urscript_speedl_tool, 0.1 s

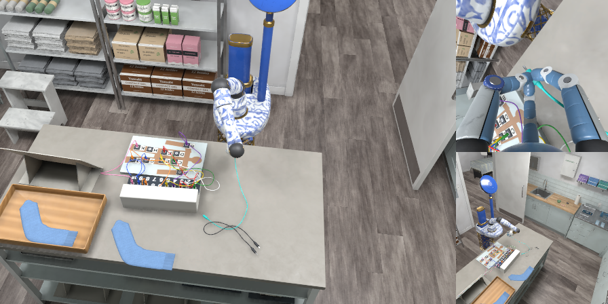R 58 1670 1448, -2 71 70, 3 70 -71, 1, tips 0 -6 143, 10 1 144, -10 0 144. Base. Camera 1796, 1 76 65, 100 -1 0

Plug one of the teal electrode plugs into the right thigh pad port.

speedl(in_tool([0.050, -0.100, -0.149, 0.02, 0.82, 0.84]), a=5)
rq_move(224)
set_thumb([0.000, 0.000, 0.000])
set_index([0.000, 0.000, 0.000])
set_middle([0.000, 0.000, 0.000])
set_base([0.000, 0.000, 0.00])
